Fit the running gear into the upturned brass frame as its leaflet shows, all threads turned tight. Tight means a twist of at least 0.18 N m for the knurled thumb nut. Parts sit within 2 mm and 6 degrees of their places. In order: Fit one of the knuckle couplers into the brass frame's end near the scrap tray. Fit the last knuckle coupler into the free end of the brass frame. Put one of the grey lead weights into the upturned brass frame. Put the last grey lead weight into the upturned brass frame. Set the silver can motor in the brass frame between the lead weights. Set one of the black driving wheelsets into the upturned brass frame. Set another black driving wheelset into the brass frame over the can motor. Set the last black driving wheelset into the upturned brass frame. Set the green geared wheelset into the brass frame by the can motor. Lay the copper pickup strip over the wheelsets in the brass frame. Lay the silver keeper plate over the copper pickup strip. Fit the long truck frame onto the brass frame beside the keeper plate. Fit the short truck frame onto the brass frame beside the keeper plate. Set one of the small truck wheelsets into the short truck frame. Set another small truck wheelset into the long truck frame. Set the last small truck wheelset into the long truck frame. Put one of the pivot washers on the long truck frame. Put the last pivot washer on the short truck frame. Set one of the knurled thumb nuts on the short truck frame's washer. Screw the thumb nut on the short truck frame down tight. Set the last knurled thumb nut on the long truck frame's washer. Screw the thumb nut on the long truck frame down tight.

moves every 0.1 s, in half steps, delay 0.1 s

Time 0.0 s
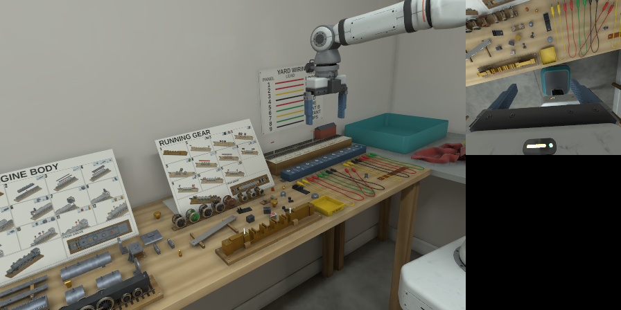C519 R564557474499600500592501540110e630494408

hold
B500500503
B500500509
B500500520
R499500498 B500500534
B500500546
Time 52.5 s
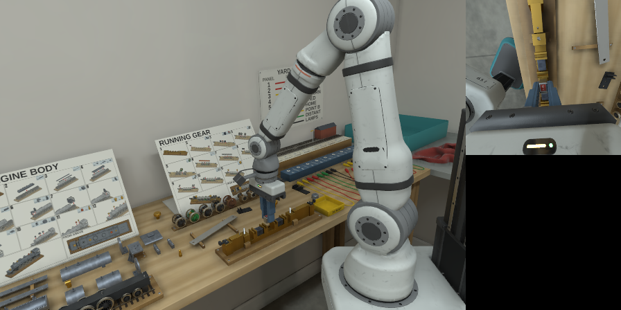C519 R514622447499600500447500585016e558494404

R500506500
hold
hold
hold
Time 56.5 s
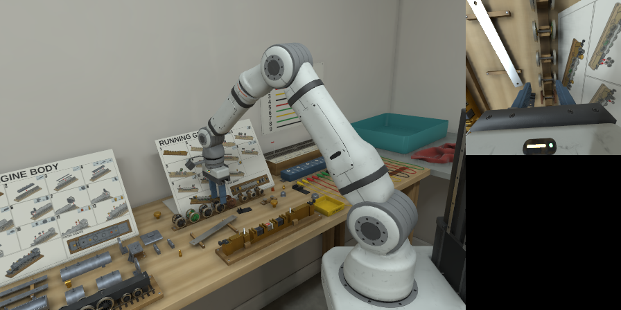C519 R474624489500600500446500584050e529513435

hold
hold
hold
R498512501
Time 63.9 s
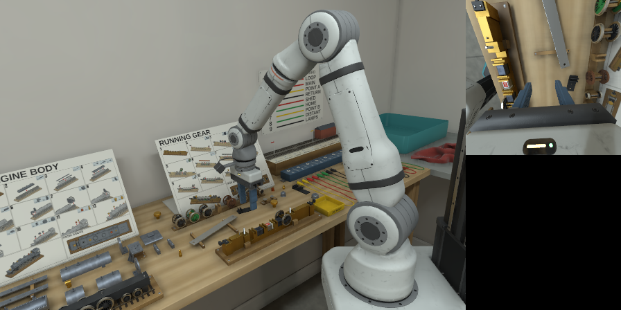C519 R495619469500600500446500584048e543501420

R398508544
R400512543
R408516540
R419516537501502502500
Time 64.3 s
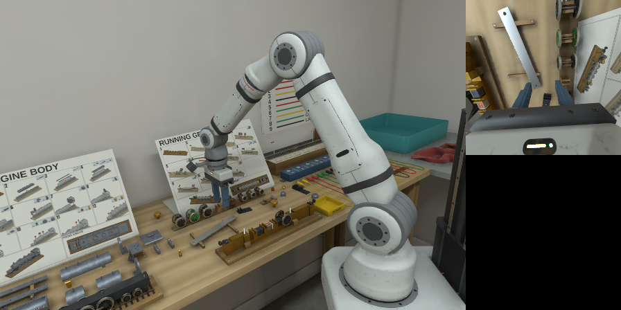C519 R473621478500600500446500584048e529510429

R445512526
R473506513
R490502503
hold
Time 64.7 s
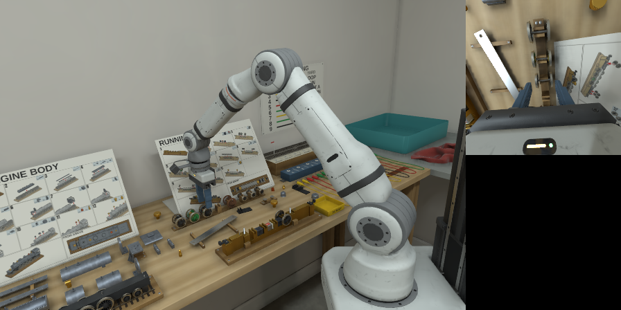C519 R463624482499600500447499585048e523515432

hold
hold
R500512500
R500526500
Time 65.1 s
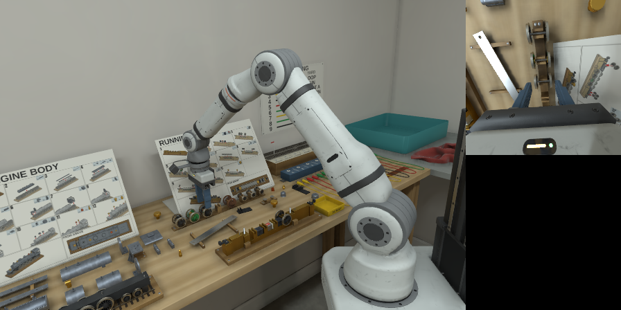C519 R463625482499600500447499585048e523515432

R500532500
R500530500500498500500
R502524499
R500516500
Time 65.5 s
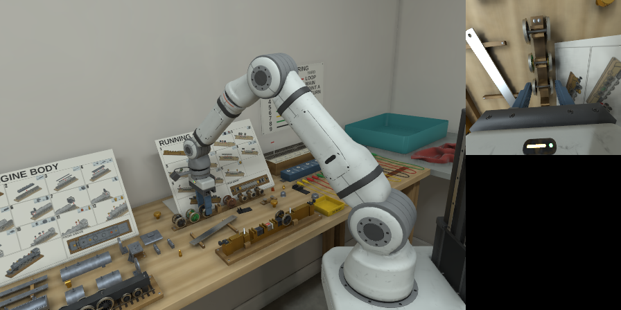C519 R463631482499600500446499584048e521518434

hold
R500500500
R502500499500500500460
R502500499500500500460
R500498500500500500460
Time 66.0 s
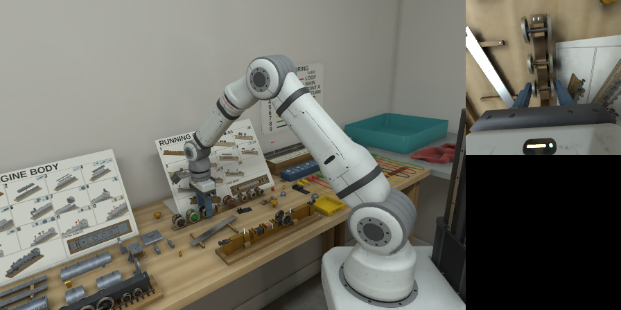C519 R463632482499600500446499584046e520518435

R500498500500500500460
R500500500500500500490
R500500500500500500490
R500500500500500500490
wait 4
R500486500
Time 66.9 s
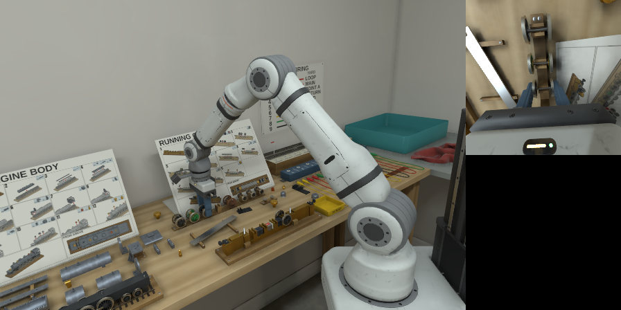C519 R463632482499600500446499584038e520518435

R500472500
R500460500
R502454499
R508460493
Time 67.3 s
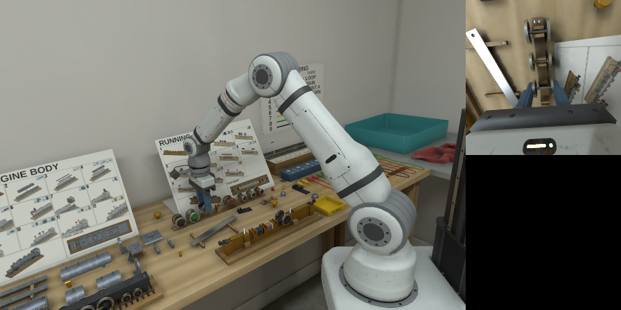C519 R463626482499600500446499584038e523515432

R522470482
R543484465
R565494447
R578498437
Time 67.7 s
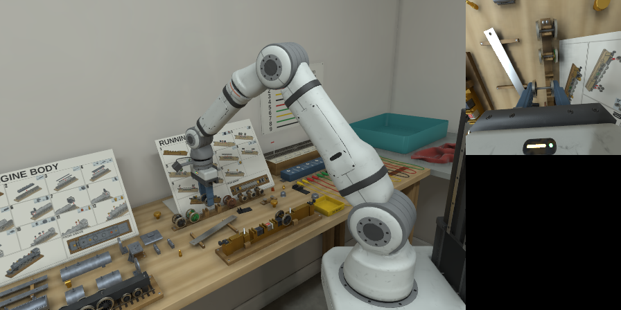C519 R470621477499600500446499584038e530508426

R583500433
R585500430
R585498430
R585498430
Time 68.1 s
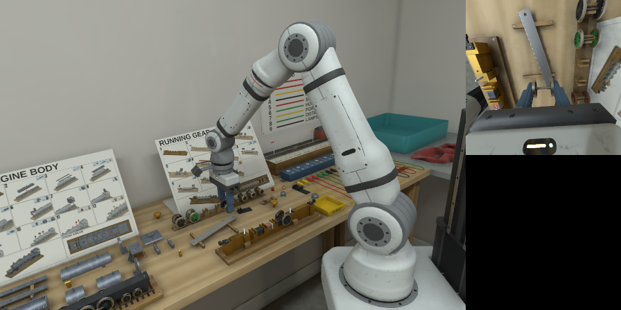C519 R488621462499600501446499584038e543500415

R585500432
R578500437
R566500445
R545502462
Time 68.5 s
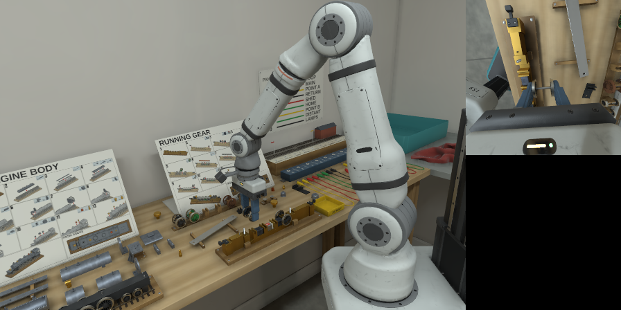C519 R505621448499600501446499584038e556495405

R524502482
R509502495
hold
hold
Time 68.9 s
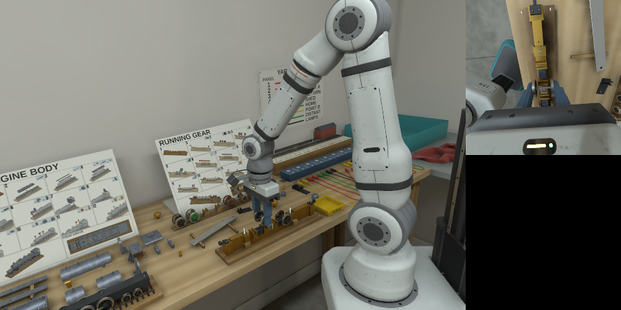C519 R510621444499600500446499584038e558494403

hold
R497508499
R499518498
R500524500
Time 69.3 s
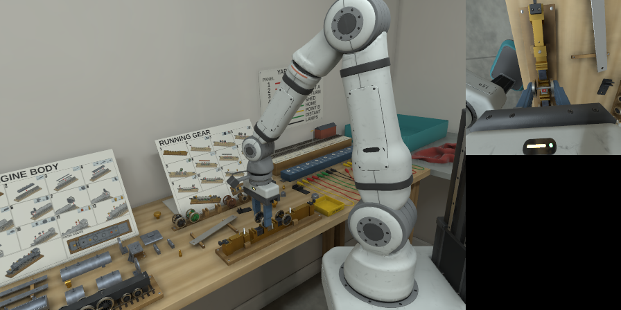C519 R510623444499600500446499584038e557495404

R500524500
R500520500
R500514500
R500508500
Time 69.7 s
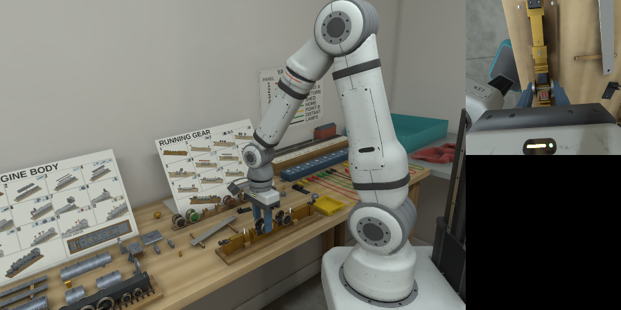C519 R510628444499600500446499584038e553496407

R500506500
hold
hold
hold
R500500500500502500510
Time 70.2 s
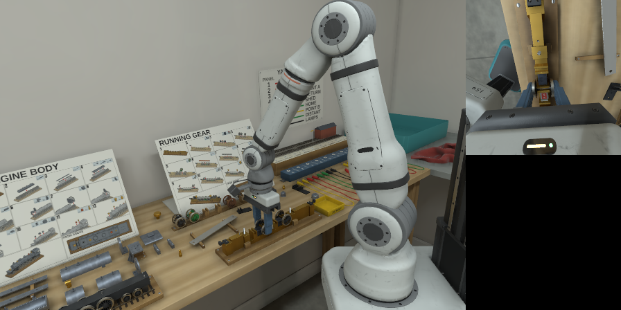C519 R510629444499600500446499584038e553496408

R500500500500502500507
hold
hold
hold
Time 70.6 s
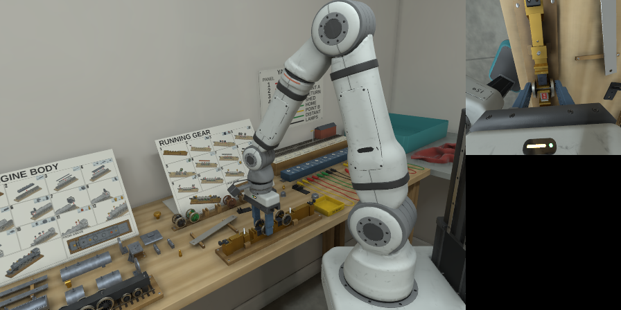C519 R510629444499600500447499585048e553496408

hold
hold
hold
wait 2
R500488500500500500507
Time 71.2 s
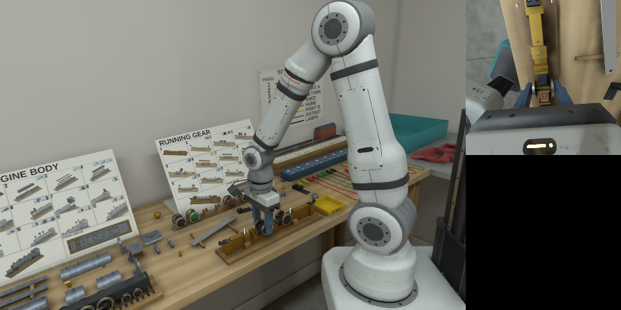C519 R510629444499600500447499585045e553496408

R500474500
R500462500
R498460501
R494470502
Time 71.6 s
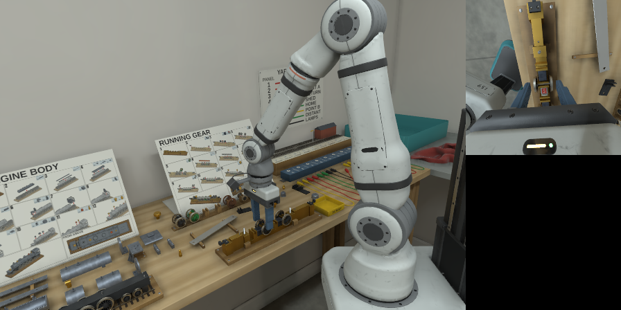C519 R510621444499600500447499585052e558494403

R487484504
R461496515
R433500526
R410502534500498500500
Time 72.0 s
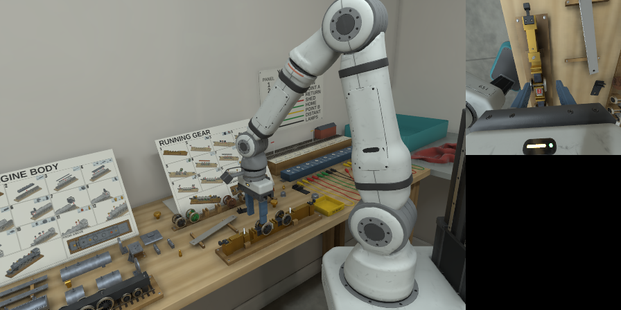C519 R502619447499600500447499585052e553495406

R399500537
R393500539
R393500539
R393502541
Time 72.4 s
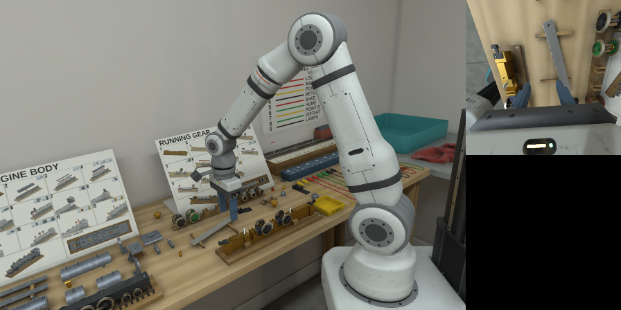C519 R479619456500600500446500584052e538501415

R393504541
R393510539
R395514538
R402514536
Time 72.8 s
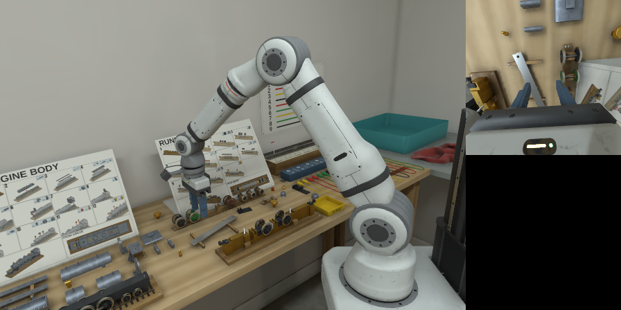C519 R456621464500600500446500584052e522512423

R414514532
R442512521
R470508512
R489502506
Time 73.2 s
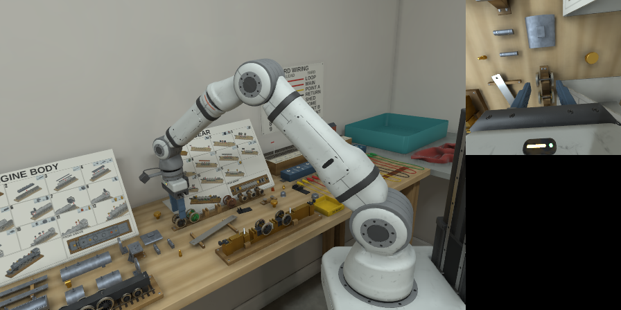C519 R442624469500600500446500584052e512520427

hold
hold
hold
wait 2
R499512498
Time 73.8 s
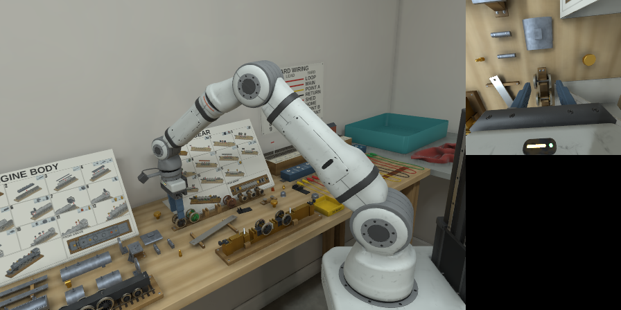C519 R442624469499600500446499584052e512520427

R501526497500498500500
R501534497
R502532499
R500524500
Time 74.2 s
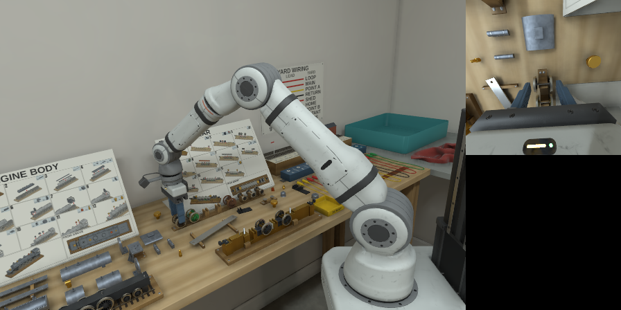C519 R442629469499600500446500584052e510523428

R500514500
hold
hold
R502500499500500500460
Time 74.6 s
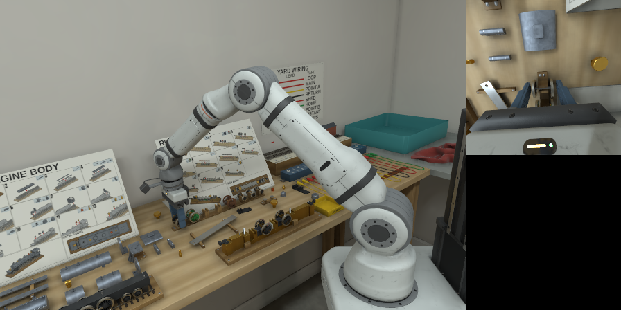C519 R442632469499600500446499584052e510523429

R502500499500500500460
R500500500500500500460
hold
R500500500500500500460
R500500500500500500490
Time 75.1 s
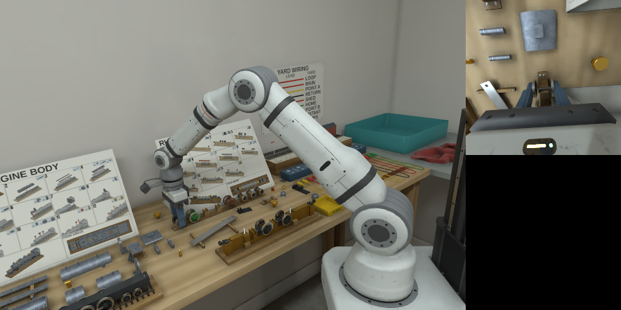C519 R442632469499600500446500584038e510523429

R500500500500500500490
R500500500500500500490
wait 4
R500486500
R500470500
R502452499
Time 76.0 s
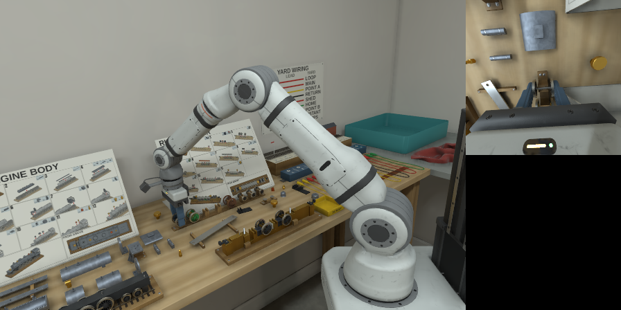C519 R442629469499600500446499584038e510522428

R505442496
R520442489
R540450481
R567470468
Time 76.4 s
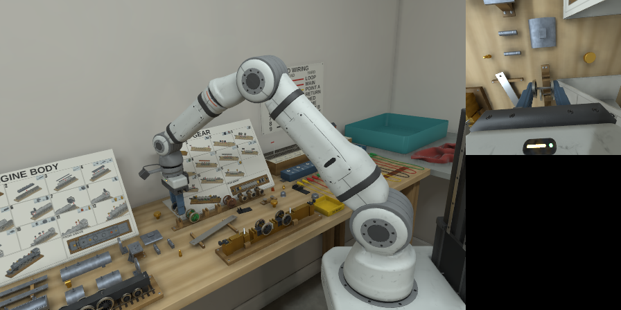C519 R446618467499600500446499584038e517515424

R589490456
R600498451
R601498448
R603498448499502498500
